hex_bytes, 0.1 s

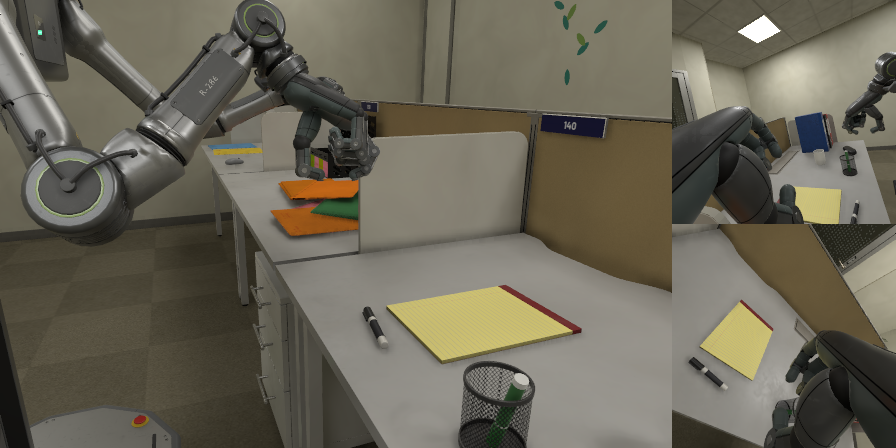R 2 142 700, 5 97 -26, 98 1 21, 22, tips 20 28 128, 20 84 130, 7 52 89, -12 48 79, -26 47 71. L -27 73 1138, 18 68 -71, -66 62 43, 24, tips 19 -27 128, 20 -85 130, 7 -52 88, -12 -47 79, -25 -46 71. Camera 437, 0 29 96, 100 1 0

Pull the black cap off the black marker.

85F89D7E37F27D6820CE88008008008007FD7F280080080080080080080080080083E70F87474A7B68DFCAE800800800800800800800800800800800800800800800
